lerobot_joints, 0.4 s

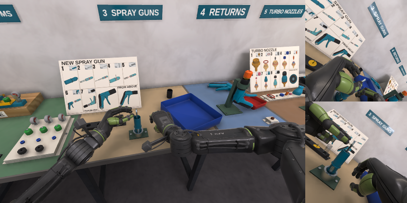R joints 71 46 -92 122 -1 -69 89, 537 -114 839, 56 7 -83, 82 11 56, 18, tips 15 30 124, 23 63 125, 7 63 125, -10 40 66, -22 39 60. L joints 34 31 -46 107 14 -19 121, 547 -9 917, 22 -98 -1, -98 -22 -2, 18, tips 15 -30 125, 24 -63 126, 6 -63 125, -10 -40 66, -21 -39 60. Torso joints 298. Base. Head -11 35. Camera 108 -18 1284, 80 -16 -58, -20 -98 0
{"right_j1.pos": 71.4, "right_j2.pos": 45.9, "right_j3.pos": -92.2, "right_j4.pos": 122.2, "right_j5.pos": -1.4, "right_j6.pos": -69.4, "right_j7.pos": 88.9, "right_grip.pos": 19, "right_thumb_x.pos": 15.1, "right_thumb_y.pos": 30.1, "right_thumb_z.pos": 124.4, "right_index_x.pos": 23.5, "right_index_y.pos": 63.5, "right_index_z.pos": 125.4, "right_middle_x.pos": 6.6, "right_middle_y.pos": 63.5, "right_middle_z.pos": 125.5, "right_ring_x.pos": -9.5, "right_ring_y.pos": 40.3, "right_ring_z.pos": 65.8, "right_little_x.pos": -21.6, "right_little_y.pos": 39.3, "right_little_z.pos": 59.6, "left_j1.pos": 34.5, "left_j2.pos": 31.0, "left_j3.pos": -46.5, "left_j4.pos": 106.5, "left_j5.pos": 13.7, "left_j6.pos": -18.8, "left_j7.pos": 120.7, "left_grip.pos": 18, "left_thumb_x.pos": 15.0, "left_thumb_y.pos": -30.4, "left_thumb_z.pos": 124.5, "left_index_x.pos": 23.7, "left_index_y.pos": -63.2, "left_index_z.pos": 125.5, "left_middle_x.pos": 6.1, "left_middle_y.pos": -63.0, "left_middle_z.pos": 125.3, "left_ring_x.pos": -9.7, "left_ring_y.pos": -40.3, "left_ring_z.pos": 65.9, "left_little_x.pos": -21.4, "left_little_y.pos": -38.9, "left_little_z.pos": 59.7, "t1.pos": 298.5, "forward.pos": 0.0, "left.pos": 0.0, "turn_left.pos": 0.0, "pan.pos": -11.4, "tilt.pos": 35.5}

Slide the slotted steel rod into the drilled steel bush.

{"right_j1.pos": 71.4, "right_j2.pos": 45.9, "right_j3.pos": -92.2, "right_j4.pos": 122.2, "right_j5.pos": -1.5, "right_j6.pos": -69.4, "right_j7.pos": 88.9, "right_grip.pos": 19, "right_thumb_x.pos": 15.1, "right_thumb_y.pos": 30.1, "right_thumb_z.pos": 123.8, "right_index_x.pos": 23.6, "right_index_y.pos": 63.5, "right_index_z.pos": 125.0, "right_middle_x.pos": 6.6, "right_middle_y.pos": 64.0, "right_middle_z.pos": 125.0, "right_ring_x.pos": -9.5, "right_ring_y.pos": 40.4, "right_ring_z.pos": 65.9, "right_little_x.pos": -21.5, "right_little_y.pos": 39.4, "right_little_z.pos": 59.6, "left_j1.pos": 34.2, "left_j2.pos": 30.2, "left_j3.pos": -46.3, "left_j4.pos": 106.6, "left_j5.pos": 13.2, "left_j6.pos": -19.4, "left_j7.pos": 120.4, "left_grip.pos": 18, "left_thumb_x.pos": 14.8, "left_thumb_y.pos": -30.3, "left_thumb_z.pos": 124.0, "left_index_x.pos": 23.7, "left_index_y.pos": -62.7, "left_index_z.pos": 125.0, "left_middle_x.pos": 6.1, "left_middle_y.pos": -63.3, "left_middle_z.pos": 125.3, "left_ring_x.pos": -9.7, "left_ring_y.pos": -40.3, "left_ring_z.pos": 66.1, "left_little_x.pos": -20.9, "left_little_y.pos": -38.9, "left_little_z.pos": 59.1, "t1.pos": 298.4, "forward.pos": 0.0, "left.pos": -0.1, "turn_left.pos": 0.0, "pan.pos": -11.4, "tilt.pos": 35.5}
